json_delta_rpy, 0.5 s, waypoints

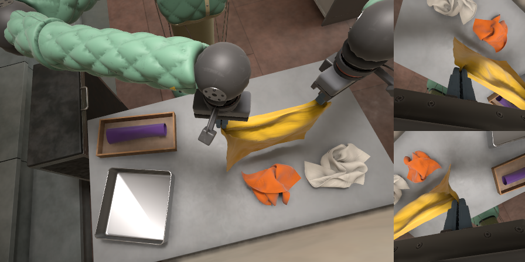R 831 -55 336, 0 0 -100, -33 -94 0, 2. L 829 201 336, 0 0 -100, 35 -94 0, 2. Base. Camera 1028 -109 830, -36 -2 -93, 21 97 -10

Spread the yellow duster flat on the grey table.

{"right": {"position": {"x": 24.8, "y": -1.7, "z": -40.8}, "rotation": {"roll": 0.0, "pitch": 0.0, "yaw": -0.1}, "grip": 0.00}, "left": {"position": {"x": 24.5, "y": 1.6, "z": -40.7}, "grip": 0.00}}
